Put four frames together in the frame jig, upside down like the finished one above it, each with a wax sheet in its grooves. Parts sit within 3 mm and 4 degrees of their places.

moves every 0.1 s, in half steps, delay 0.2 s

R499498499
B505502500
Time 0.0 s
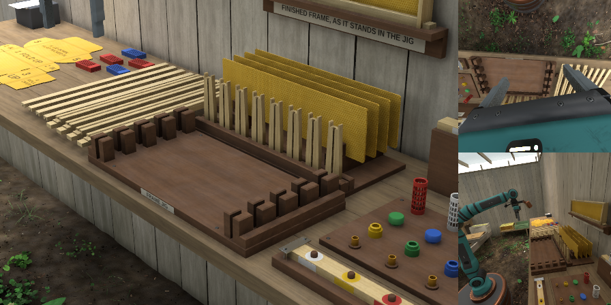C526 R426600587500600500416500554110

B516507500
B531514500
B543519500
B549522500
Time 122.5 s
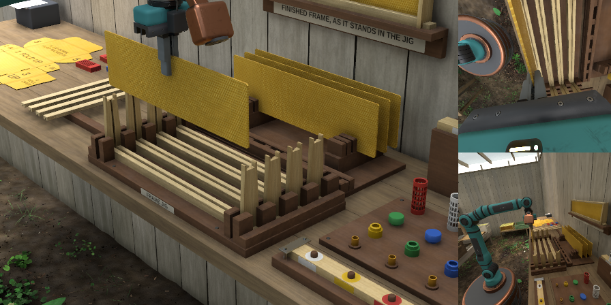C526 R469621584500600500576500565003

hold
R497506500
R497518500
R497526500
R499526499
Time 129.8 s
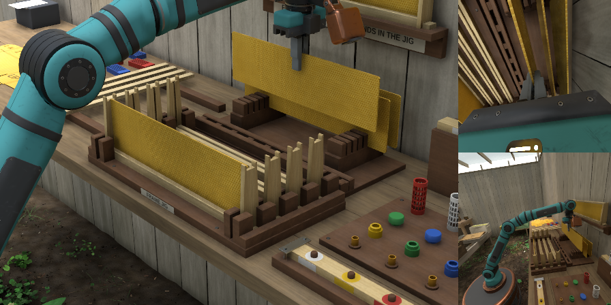C526 R532633638500600500576500565003

R394438411
R386460404
R382478403
R379488400
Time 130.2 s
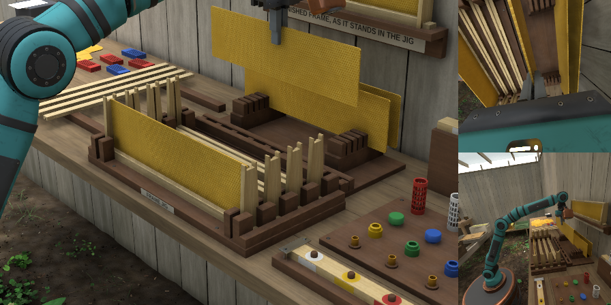C526 R517619625500600500576500565003

R381494402
R381496402
R386500404
R395506413
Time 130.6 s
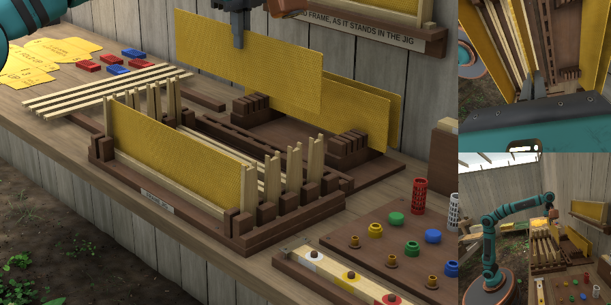C526 R498617608500600500576500565003

R418514433
R445518454
R470514476
hold
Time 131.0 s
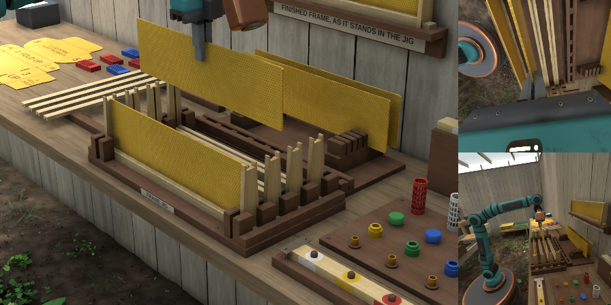C526 R481619595500600500576500565003

hold
hold
hold
R499508499
R499518499
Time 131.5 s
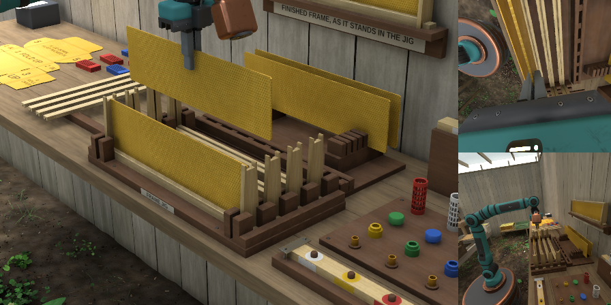C526 R479621593500600500576500565003

R499526499
R499524499
R499522499
R499522499
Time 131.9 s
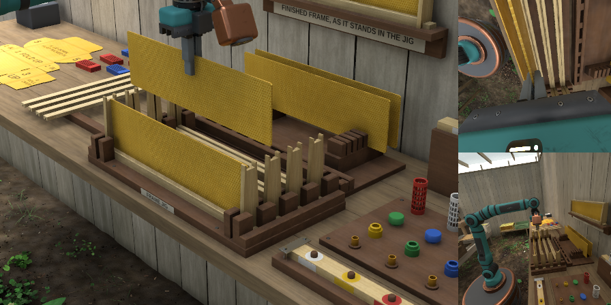C526 R479625593500600500576500565003

R497534500
R497548500
R497568500
R496586499
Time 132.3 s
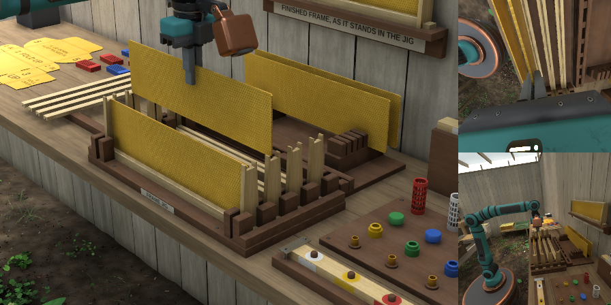C526 R479631593500600500576500565003

R496596499
R497596500
R499580499
R499564499
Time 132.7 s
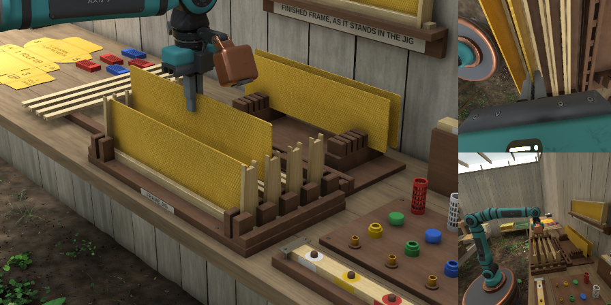C526 R479646593499600500576500565003

R499542499
R497528500
R497516500
R497512500
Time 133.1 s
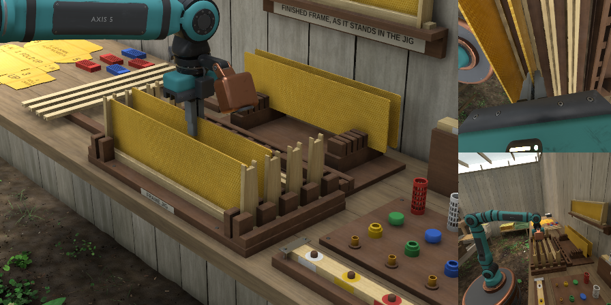C526 R479656593500600500576500565003

hold
R499502499
hold
hold
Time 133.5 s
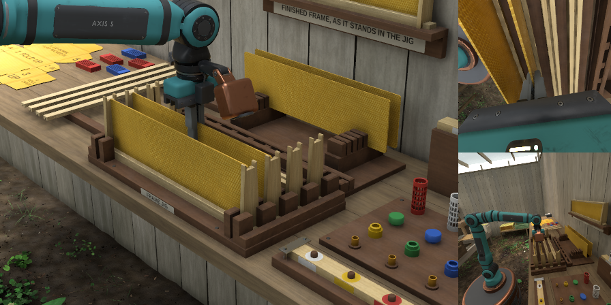C526 R479658593500600500576500565003

hold
R497498500499500499517
hold
R497496500
R499490499
R499468499
R499442499
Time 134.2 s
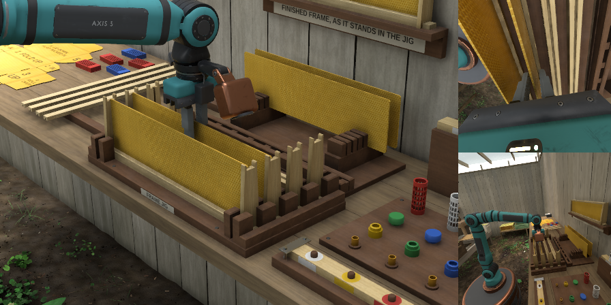C526 R479658593500600499576500565020

R503404503
R513376513501500499500
R534366531
R557372551
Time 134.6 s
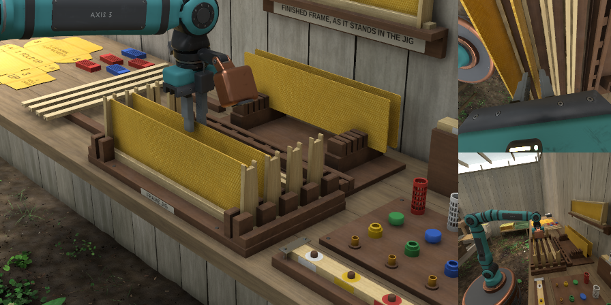C526 R480647593500600499576500565020

R582402573501500499500
R602434590
R615472600504500499500
R621500605
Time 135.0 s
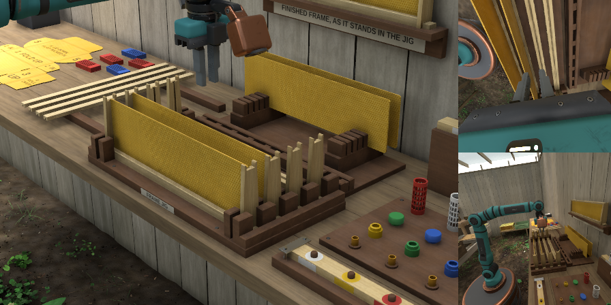C526 R490627602501600500576499565020

R622520604
R621532605503500497500
R621538605
R619542604
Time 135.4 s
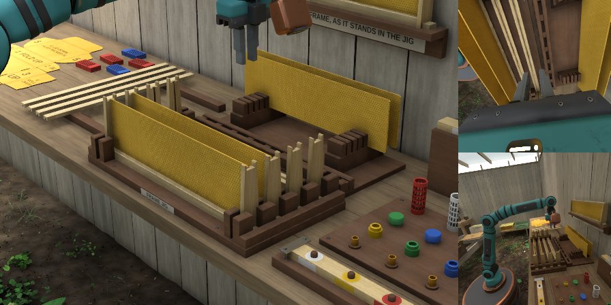C526 R510627619501600501576498565020

R614544598
R604546591503500497500
R580546570
R554542548
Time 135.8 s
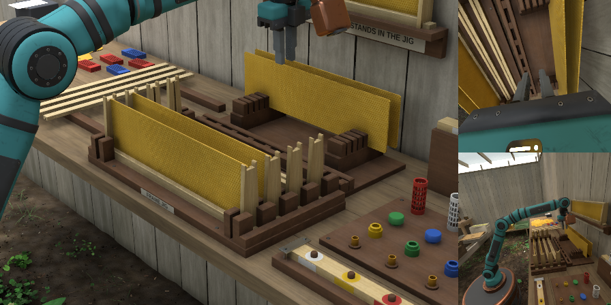C526 R530634636502600502576497565020

R527526524
hold
hold
hold
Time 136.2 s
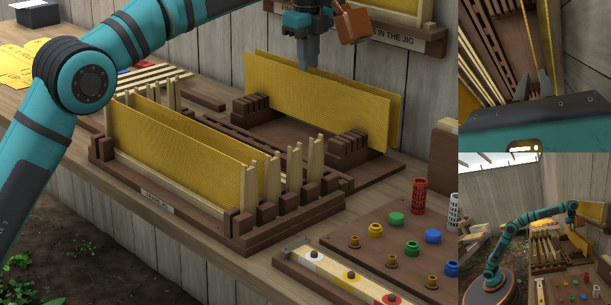C526 R540641644503600503576496565020

hold
R497526500
R499552501
R499568501
R501560501
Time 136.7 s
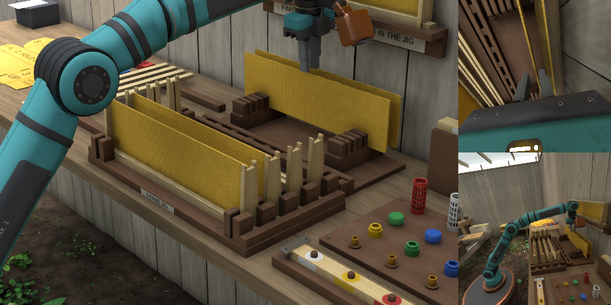C526 R540643645503600503576495565020

R500538500
R499516499500500500493
R496502499
R496496499500500500495
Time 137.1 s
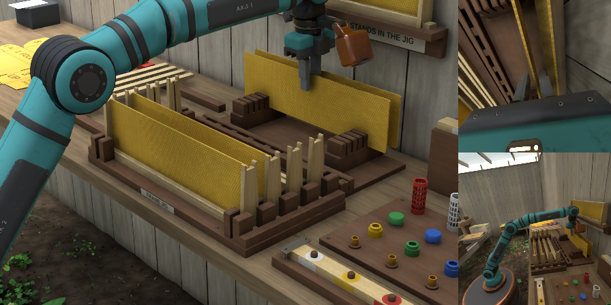C526 R540653645503600503576496565019

hold
R497496500500500500497
hold
R499492501
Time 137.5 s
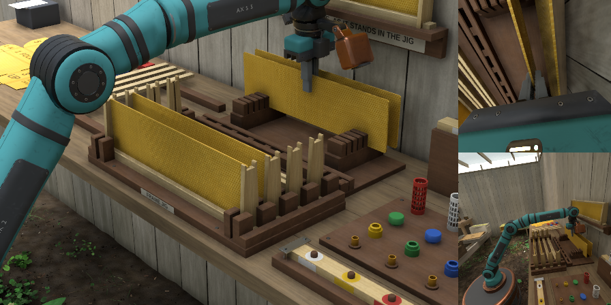C526 R540653645503600503576496565003

R497474500
R494448497
R486416489
R472394478
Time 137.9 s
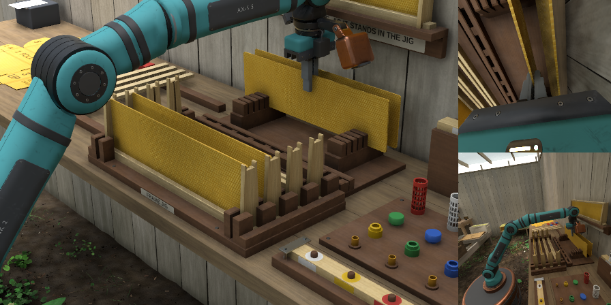C526 R540651645502600502576497565003

R443398452
R416412431
R396430414499500501500
R389436407
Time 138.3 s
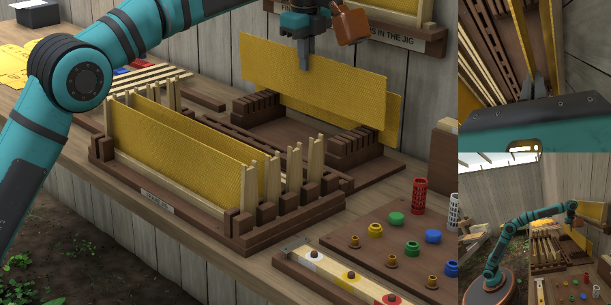C526 R535636640503600503576496565003

R388442406497500503500
R386446404497500503500
R386448404496500504500
R385452403
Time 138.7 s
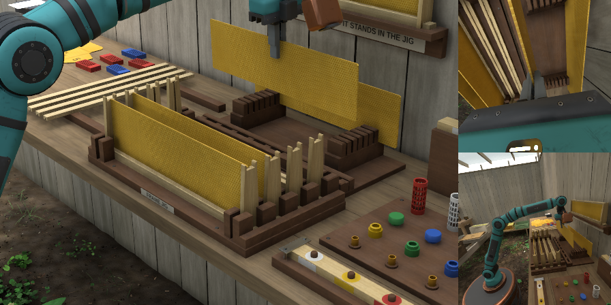C526 R517626625502600503576497565003

R389462407497500503500
R396474414497500503500
R420496435
R446514458
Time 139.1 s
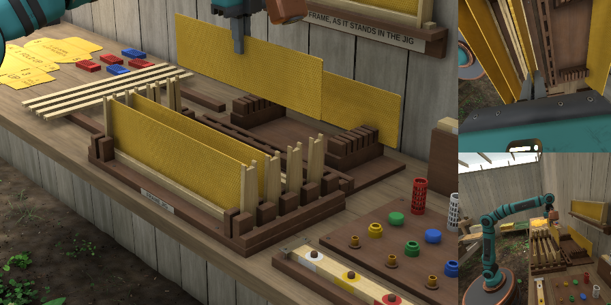C526 R498619609501600501576499565003

R473518479
hold
hold
hold
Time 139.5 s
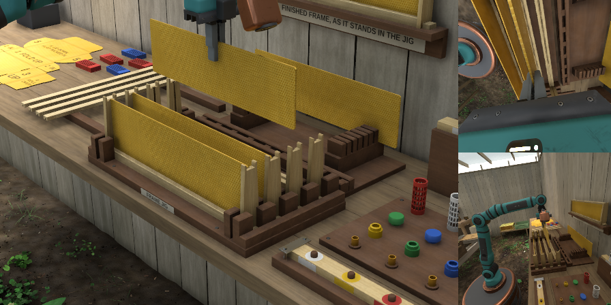C526 R490621602500600500576500565003

hold
R497506500
R497516500
R499522501
R497522500
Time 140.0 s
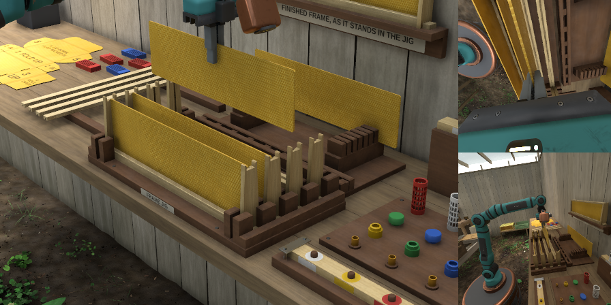C526 R490622601500600500576500565003

R497522500
R496524499
R497534500
R497546500
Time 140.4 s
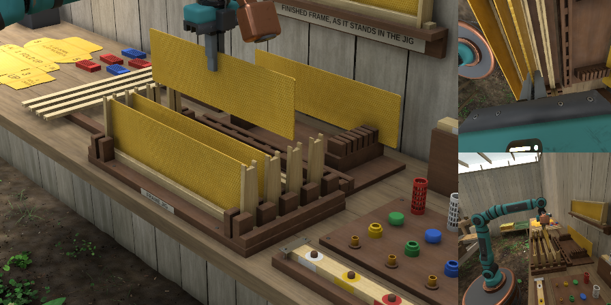C526 R490626602500600500576500565003

R497568500
R497584500
R496596499
R496596499
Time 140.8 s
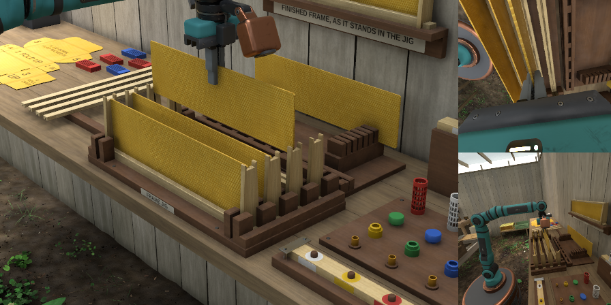C526 R490635602499600500576500565003

R497582497
R499564499
R499542499
R497528500
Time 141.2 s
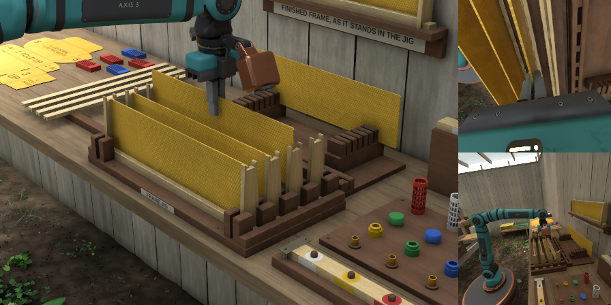C526 R490651602499600500576500565003

R497518500
R497512500
hold
hold
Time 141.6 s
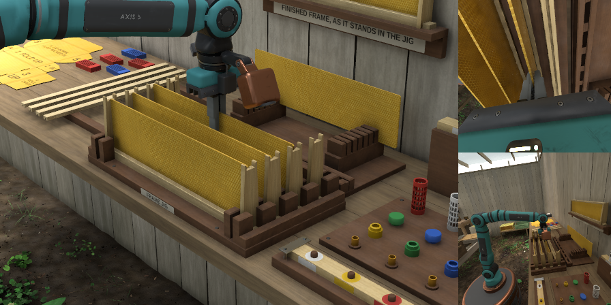C526 R490657602500600500576500565003

hold
hold
hold
R497496500500500500517
hold
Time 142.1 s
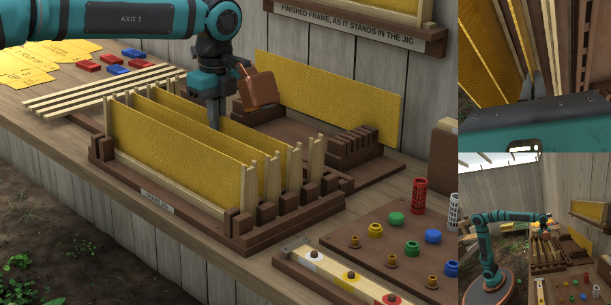C526 R490658602500600500576500565003

R497494500
R497490500
R499472499
R499448499
